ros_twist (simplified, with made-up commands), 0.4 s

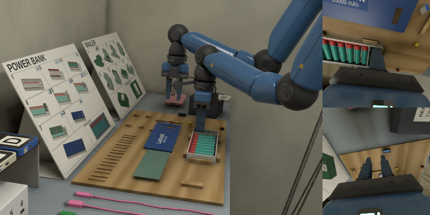R 528 -295 83, 0 0 -100, -100 0 0, 28. L 411 -93 43, 0 0 -100, 0 -100 0, 0. Base. Camera 359 1089 435, 14 -95 -28, -98 -17 7

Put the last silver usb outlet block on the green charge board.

right_twist: {linear: {x: -0.002, y: 0.070, z: -0.011}, angular: {x: 0.00, y: 0.00, z: 0.00}}
right_gripper: {position: 0.028}
left_twist: {linear: {x: 0.010, y: 0.032, z: 0.090}, angular: {x: 0.00, y: 0.00, z: 0.17}}
left_gripper: {position: 0.040}
cmd_vel: {linear: {x: 0.001, y: 0.000}, angular: {z: 0.000}}
